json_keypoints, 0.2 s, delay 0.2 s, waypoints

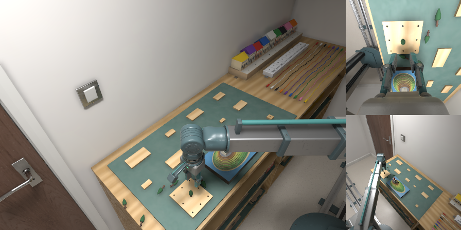R 558 514 953, 0 -1 -100, 100 3 0, 31. Base. Camera 247 843 1696, 56 -48 -68, -69 -72 -7
{"arm": {"points": [557.6, 515.1, 1072.5, 532.5, 512.9, 952.4, 583.8, 514.4, 952.6]}, "base": [0.0, 0.0, 0.000]}

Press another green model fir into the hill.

{"arm": {"points": [556.7, 528.2, 1036.5, 531.3, 527.7, 916.5, 582.6, 527.8, 916.6]}, "base": [0.2, 0.3, 0.000]}
